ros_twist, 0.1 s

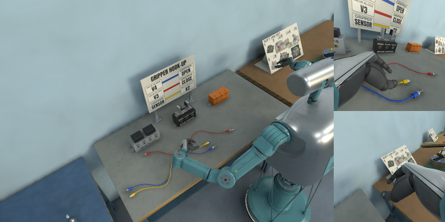R 521 -369 231, 74 35 -57, 43 -90 1, 15, tips 15 26 124, 15 68 125, 6 44 74. L 431 431 58, -10 -81 -57, -99 12 0, 15, tips 15 -26 124, 15 -67 125, 6 -44 74. Base. Camera -305 915 1301, 64 -29 -72, -53 -84 -14

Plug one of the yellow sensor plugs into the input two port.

right_twist: {linear: {x: 0.000, y: 0.000, z: 0.000}, angular: {x: 0.00, y: 0.00, z: 0.00}}
right_gripper: {position: 0.015}
right_thumb: {thumb_x: 0.000, thumb_y: 0.000, thumb_z: 0.000}
right_index: {index_x: 0.000, index_y: 0.000, index_z: 0.000}
right_middle: {middle_x: 0.000, middle_y: 0.000, middle_z: 0.000}
left_twist: {linear: {x: -0.006, y: -0.020, z: -0.002}, angular: {x: 0.00, y: 0.00, z: 0.00}}
left_gripper: {position: 0.014}
left_thumb: {thumb_x: 0.000, thumb_y: 0.000, thumb_z: 0.000}
left_index: {index_x: 0.000, index_y: 0.000, index_z: 0.000}
left_middle: {middle_x: 0.000, middle_y: 0.000, middle_z: 0.000}
cmd_vel: {linear: {x: 0.000, y: 0.000}, angular: {z: 0.00}}
